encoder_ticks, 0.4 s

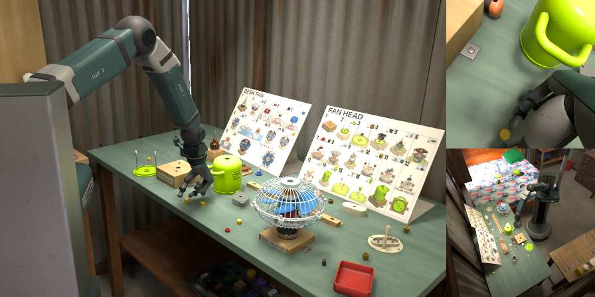R joints 43 58 94 18 28, 472 -338 19, -8 46 -88, 34 -82 -46, 20, tips 19 5 125, 20 41 116, 5 40 64. Torso joints 713. Base. Camera -730 -296 615, 94 -11 -33, -12 -99 0
2532,2704,3112,2252,2369,20,19,5,125,20,41,116,5,40,64,713,0,0,2048

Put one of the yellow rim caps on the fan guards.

2533,2725,3108,2235,2388,20,19,5,125,20,41,116,5,40,64,713,0,0,2048
